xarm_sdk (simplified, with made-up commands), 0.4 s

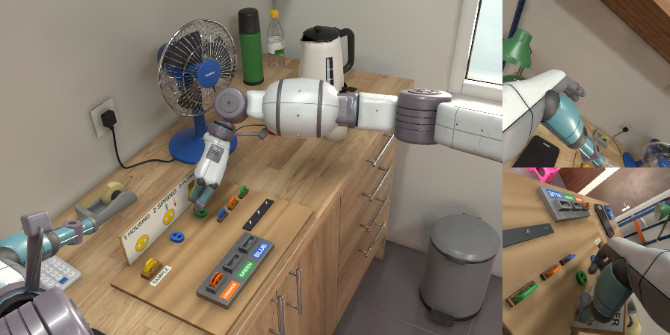R 912 -298 40, 39 10 -91, -16 99 4, 27, tips 24 25 133, 25 91 135, 9 54 93. L 814 241 457, 31 -87 -37, -94 -34 1, 119, tips 21 13 152, 30 -130 154, 6 -130 154. Camera 357 549 873, 35 -72 -60, -92 -38 -8
right.set_servo_cartesian([911.8, -297.9, 39.7, 177.6, 23.9, -171.6])
right.set_gripper_position(192)
right.move_thumb(24.1, 25.3, 133.2)
right.move_index(24.6, 91.0, 135.3)
right.move_middle(8.7, 54.1, 92.7)
left.set_servo_cartesian([814.3, 240.6, 456.6, 178.6, -68.2, -68.8])
left.set_gripper_position(850)
left.move_thumb(21.4, 13.5, 151.9)
left.move_index(29.9, -129.6, 153.6)
left.move_middle(5.8, -130.1, 154.5)

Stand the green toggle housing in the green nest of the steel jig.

right.set_servo_cartesian([913.1, -299.4, 33.3, 177.7, 23.9, -171.1])
right.move_index(24.4, 90.8, 134.6)
right.move_middle(8.7, 54.1, 92.8)
left.set_servo_cartesian([814.4, 240.8, 456.4, 178.5, -68.2, -68.7])
